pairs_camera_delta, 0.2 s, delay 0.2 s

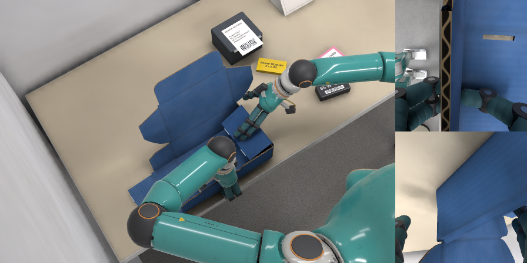R 131 -46 1658, -59 44 68, -17 76 -63, 126, tips 0 -75 146, 12 72 147, -12 74 147. L 75 155 1635, 8 46 88, -54 -73 43, 0, tips 0 6 127, 12 -9 128, -12 -9 128. Base. Camera 2315, -9 -47 -88

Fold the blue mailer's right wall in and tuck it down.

R: position x=-13 y=+11 z=-3 rotation rx=+0.2 ry=-16.3 rz=-6.6 thumb thumb_x=+0 thumb_y=+0 thumb_z=+0 index index_x=+0 index_y=+0 index_z=+0 middle middle_x=+0 middle_y=+0 middle_z=+1 | L: position x=+1 y=+5 z=+7 rotation rx=-0.7 ry=+0.3 rz=+0.0 thumb thumb_x=+0 thumb_y=-14 thumb_z=-9 index index_x=+0 index_y=+13 index_z=-6 middle middle_x=+0 middle_y=+11 middle_z=-5 | base forward=+0 left=+0 turn_left=+0.0
